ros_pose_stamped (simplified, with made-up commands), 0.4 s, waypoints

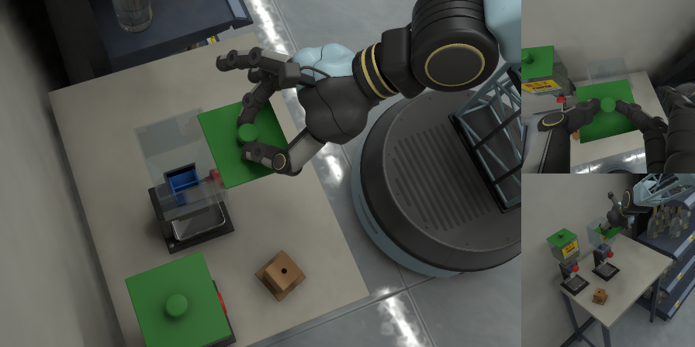R 775 -14 401, 65 -19 -74, -26 -96 1, 21, tips 0 -24 175, 30 95 176, 0 20 177, -30 94 176. Camera 926 232 1075, -19 -27 -94, -92 39 8
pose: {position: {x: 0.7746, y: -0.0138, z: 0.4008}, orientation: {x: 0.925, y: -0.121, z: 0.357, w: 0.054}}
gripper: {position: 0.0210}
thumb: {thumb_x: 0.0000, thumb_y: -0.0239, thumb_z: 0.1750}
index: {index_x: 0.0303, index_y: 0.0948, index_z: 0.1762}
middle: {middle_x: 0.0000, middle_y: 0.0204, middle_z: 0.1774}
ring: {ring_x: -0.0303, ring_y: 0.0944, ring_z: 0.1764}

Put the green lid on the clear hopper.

pose: {position: {x: 0.8360, y: -0.0308, z: 0.3997}, orientation: {x: 0.927, y: -0.120, z: 0.353, w: 0.051}}
gripper: {position: 0.0061}
thumb: {thumb_x: 0.0000, thumb_y: -0.0029, thumb_z: 0.1663}
middle: {middle_x: 0.0000, middle_y: -0.0125, middle_z: 0.1615}
ring: {ring_x: -0.0303, ring_y: 0.0940, ring_z: 0.1766}
